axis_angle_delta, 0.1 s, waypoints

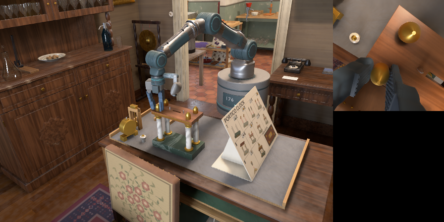R 726 -162 237, -1 0 -100, -29 96 0, 24. Base. Camera 1615 543 796, -71 -54 -45, -57 82 -6

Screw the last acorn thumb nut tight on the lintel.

position: 0.9 0.0 0.0; rotation: -0.01 -0.01 -1.00 41.6; gripper: 1.3
base: 0.0 -0.1 0.0
